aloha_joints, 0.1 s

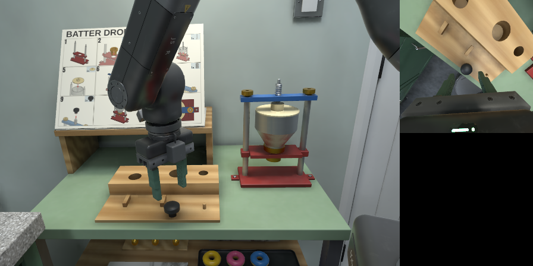R joints 11 50 94 -1 36 13, 508 -153 82, 0 0 -100, -40 -92 1, 56. Torso joints 516. Camera 246 261 392, 38 -85 -36, -92 -40 -4
[0.189, 0.880, 1.643, -0.010, 0.621, 0.233, 0.51, 0.516]

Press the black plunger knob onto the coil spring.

[0.190, 0.879, 1.645, -0.009, 0.619, 0.232, 0.51, 0.516]
